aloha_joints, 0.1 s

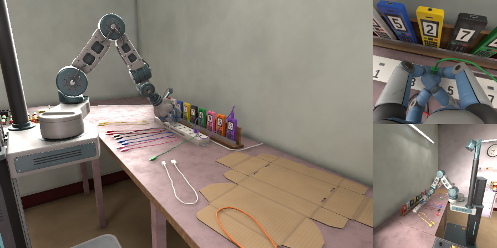R joints -64 73 32 128 -14 -19 114, 606 147 47, 66 12 -74, -37 -81 -46, 0, tips 0 -22 155, 16 0 155, 0 -22 128, 5 0 143. Torso joints 577. Base. Camera -40 -921 416, 54 79 -30, 83 -56 1
[-1.109, 1.276, 0.555, 2.227, -0.243, -0.337, 1.986, 0.00, 0.000, -0.022, 0.155, 0.016, 0.000, 0.155, 0.000, -0.022, 0.128, 0.005, 0.000, 0.143, 0.577, 0.000, 0.000, 0.000]

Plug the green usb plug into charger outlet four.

[-1.106, 1.257, 0.588, 2.205, -0.222, -0.324, 1.999, 0.00, 0.000, 0.013, 0.132, -0.027, 0.000, 0.115, 0.000, -0.020, 0.134, 0.026, 0.000, 0.122, 0.576, 0.000, 0.000, 0.000]
